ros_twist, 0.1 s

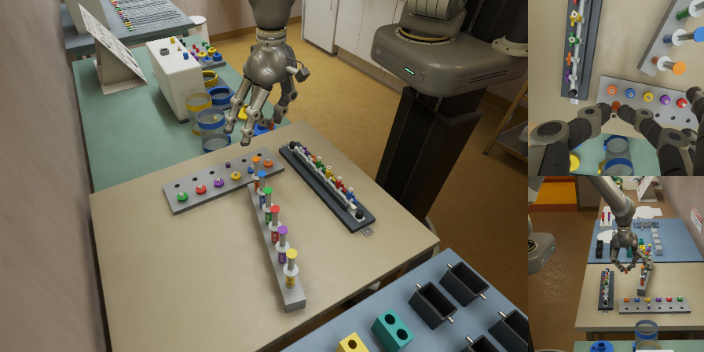R 515 60 188, 3 3 -100, 95 30 4, 7, tips 0 -18 175, 30 97 175, 0 13 178, -30 102 174. Base. Camera 727 634 599, -22 -68 -70, -94 34 -4

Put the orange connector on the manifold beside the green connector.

twist: {linear: {x: -0.223, y: 0.052, z: -0.080}, angular: {x: -0.06, y: -0.07, z: 1.15}}
gripper: {position: 0.000}
thumb: {thumb_x: 0.000, thumb_y: 0.000, thumb_z: 0.000}
index: {index_x: 0.000, index_y: -0.020, index_z: 0.013}
middle: {middle_x: 0.000, middle_y: 0.000, middle_z: 0.000}
ring: {ring_x: 0.000, ring_y: -0.022, ring_z: 0.011}
cmd_vel: {linear: {x: 0.000, y: 0.000}, angular: {z: 0.00}}
